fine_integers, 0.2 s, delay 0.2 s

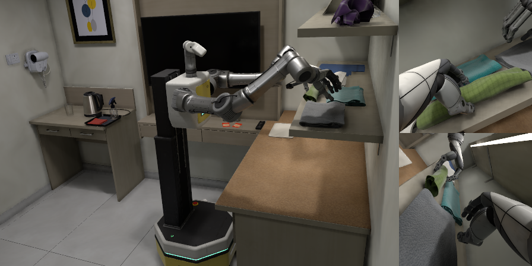R 829 -306 468, 55 25 -80, 13 92 38, 40, tips 14 22 134, 25 78 135, 6 78 136, -11 79 131. L 749 -77 424, 24 -26 -93, -97 0 -25, 40, tips 12 -12 134, 26 -68 136, 7 -69 136, -11 -69 132. Base. Camera 872 -1828 887, -37 86 -36, 93 37 -7
82904,-30598,46787,3197,25314,4473,3962,1399,2245,13368,2497,7804,13510,612,7850,13563,-1143,7912,13142,74920,-7744,42426,21405,-22202,5689,3986,1230,-1234,13411,2559,-6808,13610,679,-6871,13597,-1150,-6872,13193,0,0,0

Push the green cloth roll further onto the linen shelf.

82910,-30603,46789,3198,25316,4469,3960,1360,2233,13366,2501,7820,13513,610,7846,13566,-1140,7915,13139,74627,-7722,42331,21365,-22119,5431,2474,1417,-3070,13241,2448,-6030,13415,661,-6486,13462,-1145,-6482,13106,5,-19,-1
